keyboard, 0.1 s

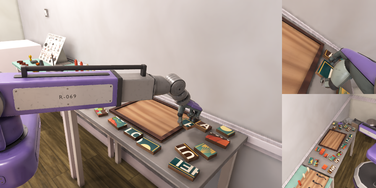R 214 463 771, 0 100 0, 84 0 54, 46, tips 15 15 122, 23 76 123, 7 76 123, -8 29 66, -17 31 57. Base. Camera 1258, 1 40 92, 100 -2 0

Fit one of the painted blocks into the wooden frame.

> a10 r3 w22 q1 x15
